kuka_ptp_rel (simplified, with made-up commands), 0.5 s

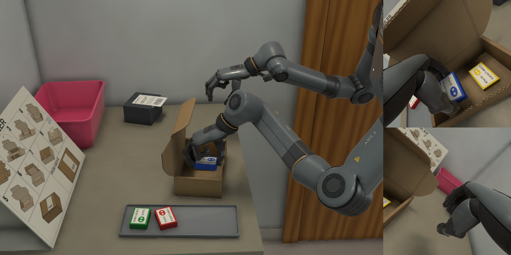R joints 2 22 -20 123 0 -63 26, 569 -179 943, 35 4 -94, 93 12 35, 39, tips 16 19 124, 26 75 125, 6 74 125, -13 40 66. L joints 28 28 -48 104 7 -80 62, 574 65 862, 1 0 -100, -100 -5 -1, 61, tips 17 -7 124, 27 -84 125, 6 -84 125, -13 -42 57. Torso joints 673. Base. Camera 393 1103 1577, 18 -85 -50, -98 -19 -3

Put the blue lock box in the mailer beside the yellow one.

R: PTP_REL {A1 -0.08, A2 0.07, A3 0.12, A4 0.01, A5 0.15, A6 0.11, A7 -0.05}
R: GRIP(39.0)
L: PTP_REL {A1 -1.18, A2 -2.30, A3 -2.21, A4 -8.69, A5 -2.90, A6 7.43, A7 2.01}
L: GRIP(45.7)
L: SET_thumb({thumb_x -0.4, thumb_y 5.4, thumb_z 0.3})
L: SET_index({index_x 0.9, index_y -2.9, index_z 0.1})
L: SET_middle({middle_x 0.0, middle_y -3.7, middle_z 0.2})
L: SET_ring({ring_x -0.1, ring_y -1.0, ring_z 0.1})
